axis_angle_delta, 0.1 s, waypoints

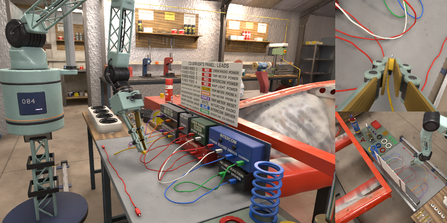R 604 432 107, 45 18 -88, 40 -92 2, 11. Camera 1513 123 483, -88 42 -23, 42 91 1

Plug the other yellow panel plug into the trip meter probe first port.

position: -7.5 2.7 0.0; rotation: -0.06 0.23 0.97 13.0; gripper: 0.0
